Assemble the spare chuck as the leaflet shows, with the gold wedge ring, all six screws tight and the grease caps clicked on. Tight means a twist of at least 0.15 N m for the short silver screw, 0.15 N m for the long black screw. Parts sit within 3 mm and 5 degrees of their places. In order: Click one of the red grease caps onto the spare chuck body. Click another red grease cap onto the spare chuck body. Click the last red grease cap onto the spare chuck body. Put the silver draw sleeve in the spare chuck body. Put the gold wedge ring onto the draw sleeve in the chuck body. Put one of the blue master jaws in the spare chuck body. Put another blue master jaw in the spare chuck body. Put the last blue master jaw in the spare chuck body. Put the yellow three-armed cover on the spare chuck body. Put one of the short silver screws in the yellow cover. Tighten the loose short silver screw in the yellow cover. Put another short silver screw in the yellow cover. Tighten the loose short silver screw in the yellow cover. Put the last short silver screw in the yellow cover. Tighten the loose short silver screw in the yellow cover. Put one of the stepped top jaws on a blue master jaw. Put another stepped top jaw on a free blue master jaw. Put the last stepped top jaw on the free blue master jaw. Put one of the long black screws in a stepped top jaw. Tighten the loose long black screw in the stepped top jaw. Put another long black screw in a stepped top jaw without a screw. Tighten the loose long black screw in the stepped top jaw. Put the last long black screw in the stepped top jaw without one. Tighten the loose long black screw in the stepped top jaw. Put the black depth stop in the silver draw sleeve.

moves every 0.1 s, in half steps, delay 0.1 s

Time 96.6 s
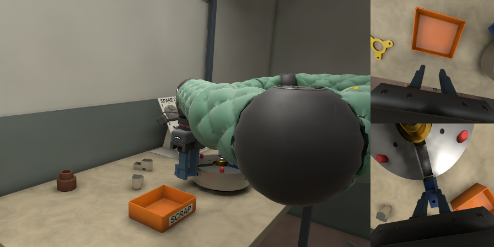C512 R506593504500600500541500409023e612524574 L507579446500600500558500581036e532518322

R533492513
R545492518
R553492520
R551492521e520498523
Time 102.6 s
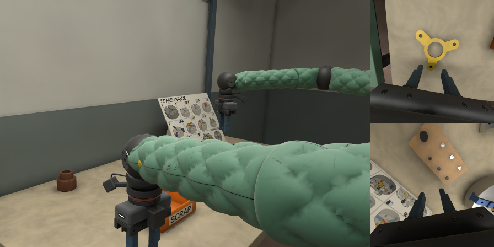C512 R548579587500600500541500409036e671516618 L484604391500600500564500576046e558522291

L502542499
L503532498
L503516501500500500500
L503504501
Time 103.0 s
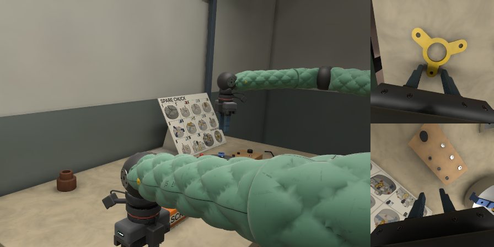C512 R548579587500600500541500409036e671516618 L484613390500600500564500576046e557523292

hold
hold
L503494501500500500460
L503496501500500500460
L502496499500500500460
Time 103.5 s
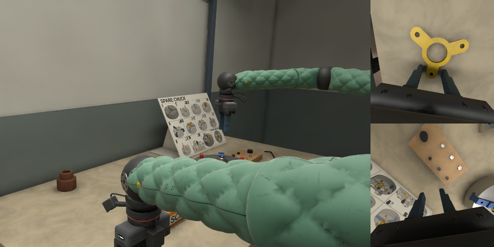C512 R548579587500600500541500409036e671516618 L484614390500600500564500576046e557523292

L502496499500500500463
hold
hold
L503494501
L503484501
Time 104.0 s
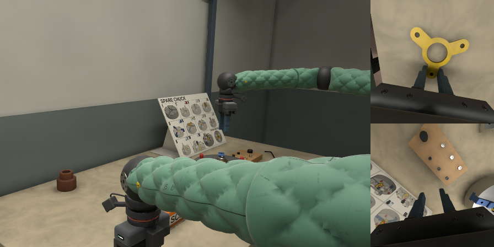C512 R548579587500600500541500409036e671516618 L484614390500600500564500576026e557523292

L503470501
L503452501
L503440501
L503448501
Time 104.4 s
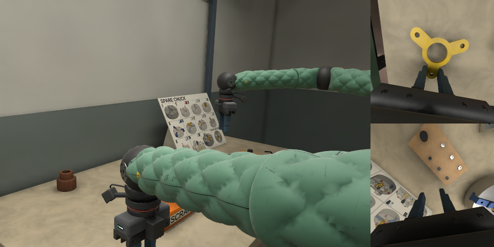C512 R548579587500600500541500409036e671516618 L484607390501600500564500576026e558523291

L503464501
R503498501 L503480501
hold
hold
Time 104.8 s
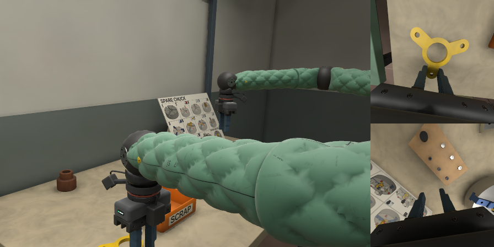C512 R548579587500600500541500409036e671516618 L484601390501600500564500576026e559522290

hold
L508480509501502502500
L514466524501506502500
L527458556501514502500e467496528
L541458585500520500500e451496544
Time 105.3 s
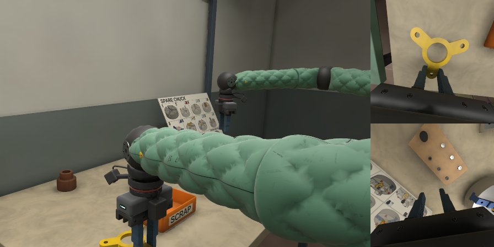C512 R548579587500600500541500409036e671516618 L485598393500600500566500575026e558522291

L550460605500524500500e440498557
L554466612501526502500e435500564
L557468617501528502500
L556470615500528500500
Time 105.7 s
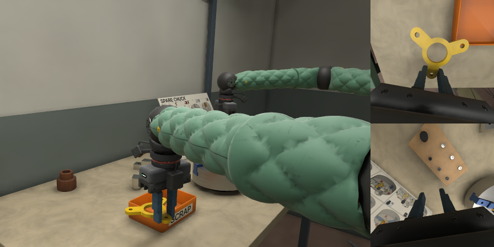C512 R548579587500600500541500409036e671516618 L495591414500600500578500563026e549521300

L556474615502528499500
L556478615503528501500
L558478614501528502500e435496599
L559480616500528500500e435492608
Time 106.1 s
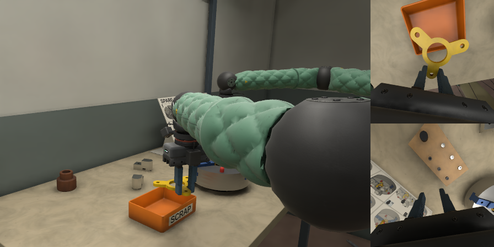C512 R548579587500600500541500409036e671516618 L506586439500600500590500545026e536521316

L557480617502528499500e440494613
L557482617503528501500e444500617
L557482617503528501500e450500623
L558482619503528501500e454500630
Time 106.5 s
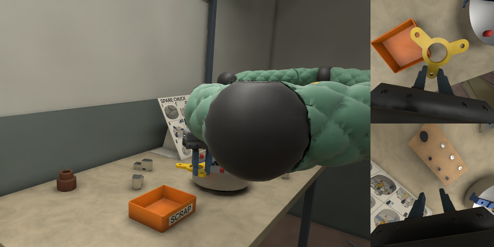C512 R548579587500600500541500409036e671516618 L518583464500600500597500525026e523519338

L558484619501528502500e459502634
L557490617500528500500e466504634
L557498612502528499500e474506632
L549504599503524501500e484508617
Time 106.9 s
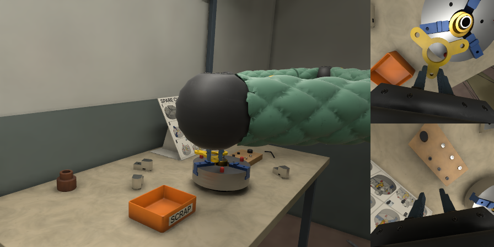C512 R548579587500600500541500409036e671515618 L530581490500600500600500503026e515518365

L538510571503518501500e490512588
L521514541503510501500e496514553
L509510516
hold
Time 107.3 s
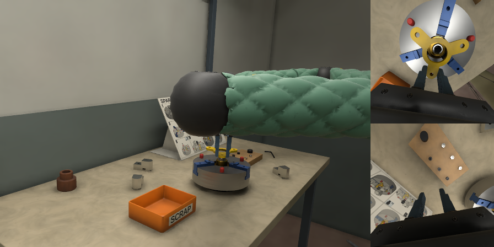C512 R548579587500600500541500409036e671516618 L537584507499600500599501490026e512519382

hold
L501496497500500500500
L502498499
L502504499
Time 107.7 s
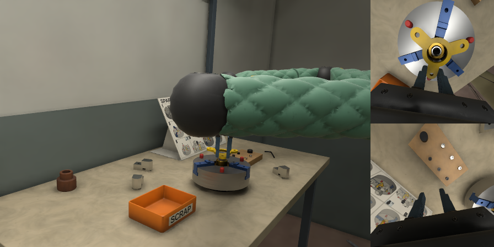C512 R548579587500600500541500409036e671516618 L537584507499600501599501489026e512519383

L503512498499500498500
L502516496
L502516499
L502520499
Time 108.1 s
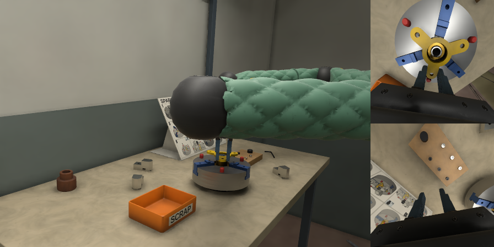C512 R548579587500600500541500409036e671516618 L538587507500600500599500489026e512521383

L502524499
L502520499
L502512499
hold
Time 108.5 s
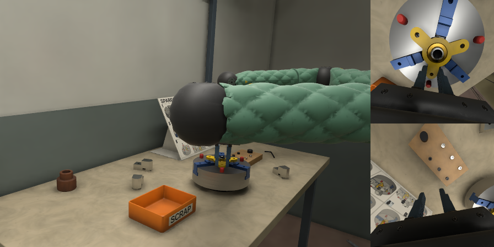C512 R548579587500600500541500409036e671516618 L537593507500600500599500489026e512524384

hold
hold
L502496499500500500515
L502496499500500500509
hold
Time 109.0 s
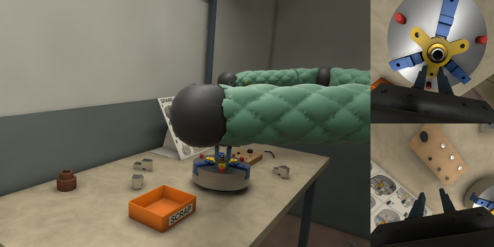C512 R548579587500600500541500409036e671516618 L537594507500600499599499489026e512524384

hold
hold
hold
R508500493500490500500 L502484499
R513504483500476500503 L501466497
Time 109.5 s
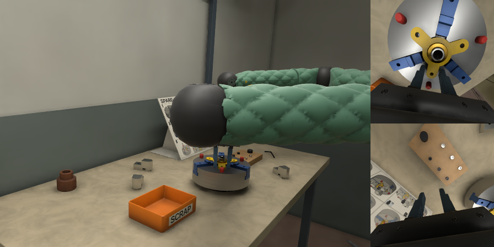C512 R548579587500600500542500409036e671516618 L537593507500600500599499489035e512524384

R523512471500456500500 L491454496e499478503
R532518459500436500495 L474450492e500478496
R539526450500422500500 L442450480e502484478
R539530448500418500494 L413458469e503492464
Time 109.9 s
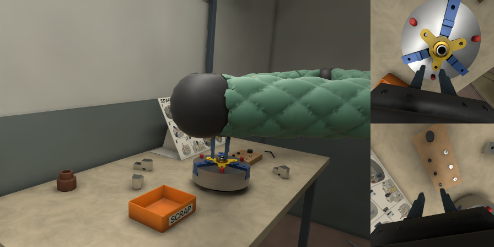C512 R553583580500600500573500432039e673517619 L533584505500600500599500489035e512520382

R538530446500416500500 L397468464e504494466
R538534446500418500500 L391474463e504496470
R537542451499424498500 L390476464e503498477
R534544458499432498500 L388478465e503498485
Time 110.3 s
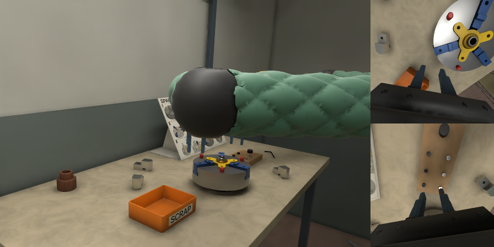C512 R561591569500600501599500487033e676520620 L510578498501600500599499489035e513517372

R524536473498454501500 L388482465501500502500e502502487
R513524486498478501500 L392488465e501506493
R507510496 L398496466e501502502
L410510468
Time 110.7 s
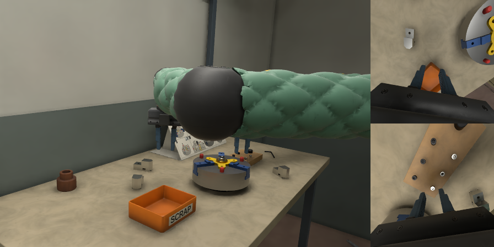C512 R565598564500600500599500516033e677523620 L486574490501600500599499489035e515516366

R503502501 L437516478
L473514493
R504498500 L494514497
hold
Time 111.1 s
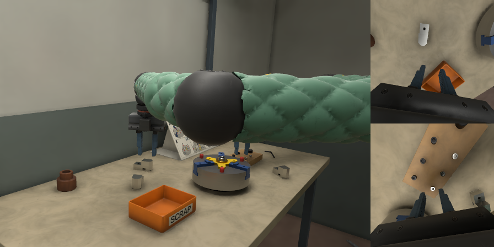C512 R565599564500600500599500516033e677524620 L474579486501600500599499489035e515517365

hold
hold
hold
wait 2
R503498501
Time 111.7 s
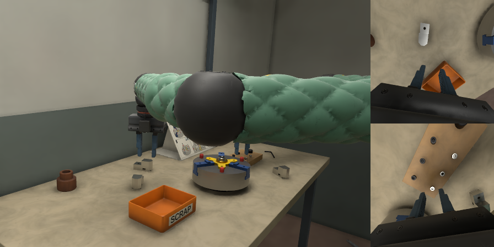C512 R565598564500600500599500516033e677524620 L474579486500600500599500489035e515518365

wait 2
R503510501
R503522501 L503496501
R503530501
R503532501e488516495
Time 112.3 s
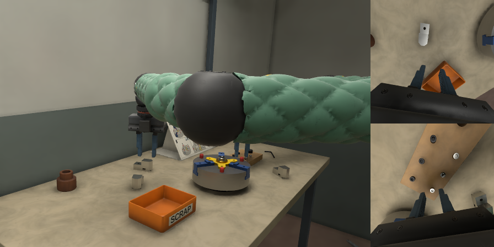C512 R565602564500600500599500516033e677526620 L474579486500600500599500489035e515518365

R504526500
R503514501
hold
hold
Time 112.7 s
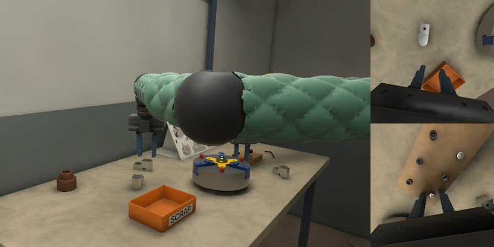C512 R565607564500600500599500516033e677528620 L474579486500600500599500489035e515518365

R503496501500498500467
hold
hold
R503498498
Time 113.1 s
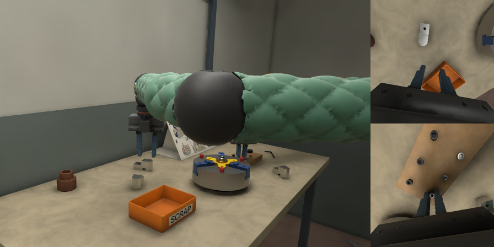C512 R565607564500600500599500516012e677528620 L474579486500600500599500489035e515518365

R503496498
R503486501
R503474501
R503456501
